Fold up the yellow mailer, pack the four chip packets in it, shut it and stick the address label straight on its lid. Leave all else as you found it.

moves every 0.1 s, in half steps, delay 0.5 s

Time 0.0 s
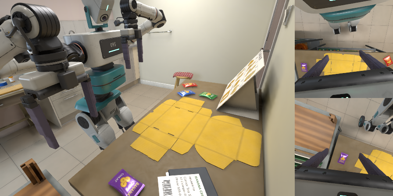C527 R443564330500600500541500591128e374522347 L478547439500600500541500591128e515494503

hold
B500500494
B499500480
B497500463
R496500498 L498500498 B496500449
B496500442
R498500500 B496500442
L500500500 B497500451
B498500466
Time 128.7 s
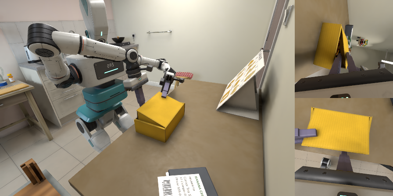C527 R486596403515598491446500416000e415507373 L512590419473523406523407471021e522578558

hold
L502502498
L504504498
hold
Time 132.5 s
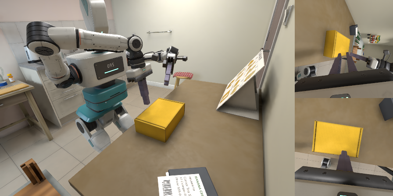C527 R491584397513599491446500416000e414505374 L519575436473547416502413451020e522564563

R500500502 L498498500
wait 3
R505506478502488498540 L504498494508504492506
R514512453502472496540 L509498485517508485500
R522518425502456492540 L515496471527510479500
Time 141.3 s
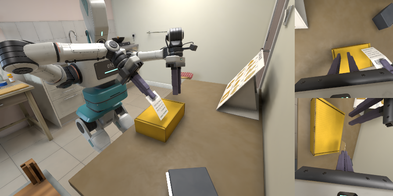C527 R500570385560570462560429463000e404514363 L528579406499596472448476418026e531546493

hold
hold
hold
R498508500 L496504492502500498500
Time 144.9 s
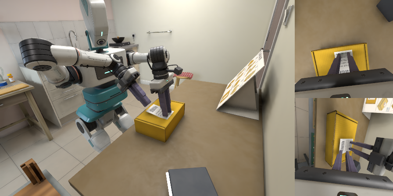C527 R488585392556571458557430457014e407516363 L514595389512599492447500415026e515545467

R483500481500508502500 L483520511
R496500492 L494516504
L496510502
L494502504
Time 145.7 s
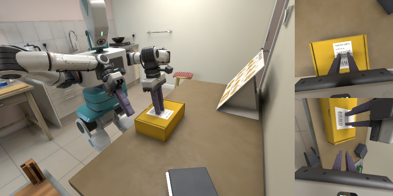C527 R475584375546573450550432446014e391519357 L506595394512599492447499415026e518546470

R500500500 L479516513
L488518507
L496510502
L496500502
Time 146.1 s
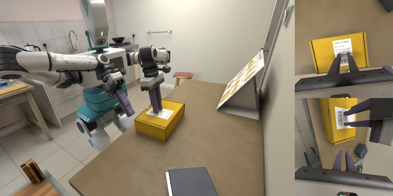C527 R475584375546573450550432446014e391519357 L502594397512599492447500415026e519543471

L498490502
L500476500
L500470498e494474498
L500480500
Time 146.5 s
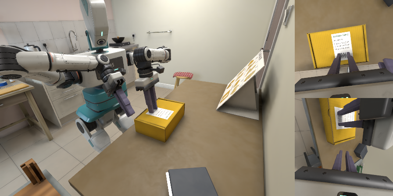C527 R475584375546573450550432446014e391519357 L498596399512599492447500415026e519544472

hold
hold
hold
R498498498500500500536 L513488511498500496534
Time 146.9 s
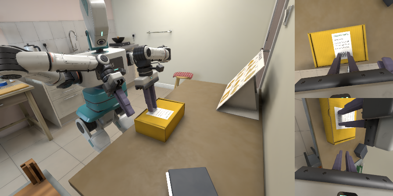C527 R475584375546573450550432446014e391519357 L498592399511599492447500415026e519541472

R496494494 L529474527496500492500e518470533
R494488492 L546460542493500488500e525454553
R493486488 L557450553491500486500e532460570
R493484486 L561444557491500486500
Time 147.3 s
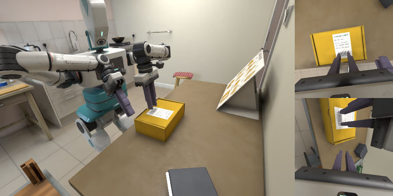C527 R475584375546573450550432446014e391519357 L498591400511599492447500415026e519540472

R491486488 L561446555493500486500
R493490490 L548456546493500488500
R496492492 L534470532495498490500e508480544
L519486517e501482524
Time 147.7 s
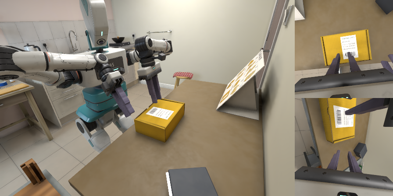C527 R473582373546573450550432447050e388519357 L509581410521597486447499415061e524532484

hold
hold
R500500500
hold
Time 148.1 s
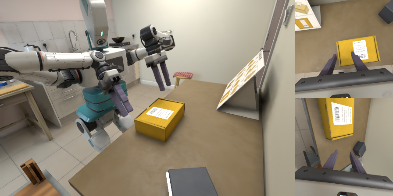C527 R472579371546573450550432446050e384520357 L518572419529594482447500415060e528528497

hold
hold
L500498500
hold
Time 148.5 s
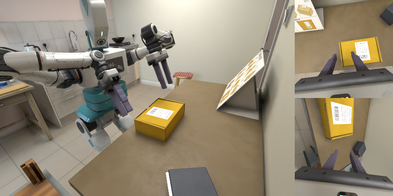C527 R472579371546573450550432446050e384519357 L519572419529594482447500415060e528527498

hold
hold
hold
hold
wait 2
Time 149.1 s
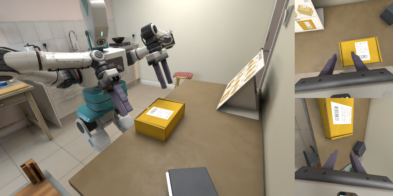C527 R472579371546573450550432446050e384519357 L519572419529594482447500415060e528527498

hold
hold
hold
hold
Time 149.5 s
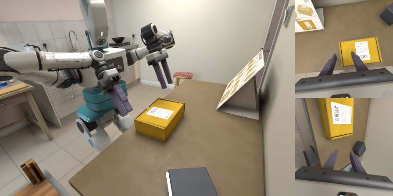C527 R472579371546573450550432446050e384519357 L519572419529594482447500415060e528527498

hold
hold
hold
hold
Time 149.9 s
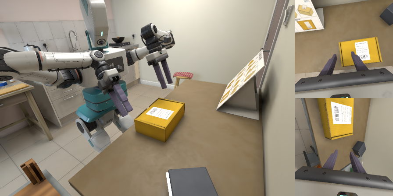C527 R472579371546573450550432446050e384519357 L519572419529594482447500415060e528527498

done
